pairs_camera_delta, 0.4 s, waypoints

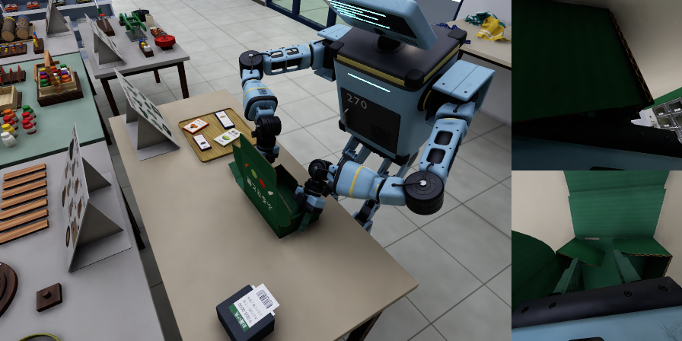R 19 15 1172, -12 81 58, 75 -31 59, 56. L 147 189 1056, -36 92 18, 46 34 -82, 35. Base. Camera 888, -1 -74 -68

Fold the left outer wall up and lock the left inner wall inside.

R: position x=+0 y=+7 z=+7 rotation rx=+0.3 ry=+0.2 rz=-0.3 grip=+1 | L: position x=+0 y=+5 z=-1 rotation rx=-1.2 ry=-0.9 rz=+0.3 grip=-8 | base forward=+0 left=+0 turn_left=+0.0
